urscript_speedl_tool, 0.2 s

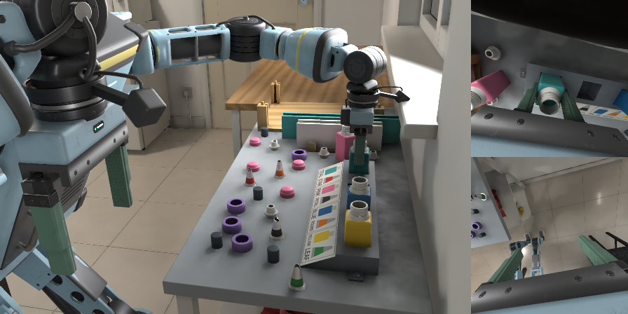R -155 245 398, 0 100 0, -23 0 -97, 110. L 260 442 967, 0 100 -1, -26 -1 -97, 43. Base. Camera 515, -2 41 91, 100 5 0

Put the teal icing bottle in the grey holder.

speedl(in_tool([0.000, 0.000, 0.000, 0.00, 0.00, 0.00]), a=5) # right
rq_move(0) # right
speedl(in_tool([-0.001, 0.000, 0.014, 0.00, 0.00, 0.00]), a=5) # left
rq_move(168) # left
set_base([0.000, 0.000, 0.00])
